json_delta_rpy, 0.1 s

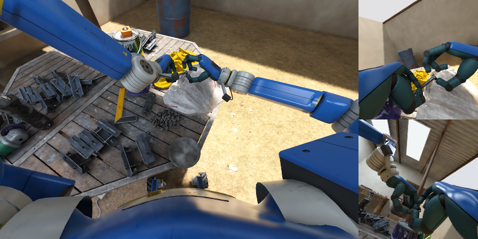R 544 -53 304, 22 87 -44, 37 34 86, 11, tips 17 29 107, 17 65 108, 6 43 74. L 555 -20 280, 26 -44 -86, -95 2 -31, 0, tips 17 -37 106, 19 -53 109, 7 -46 62. Camera 122 -6 635, 53 -4 -85, -7 -100 0

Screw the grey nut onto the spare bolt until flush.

{"right": {"position": {"x": 0.0, "y": 0.0, "z": 0.4}}, "left": {"position": {"x": -0.1, "y": -0.6, "z": -0.5}, "rotation": {"roll": -2.0, "pitch": -0.1, "yaw": -1.0}}}
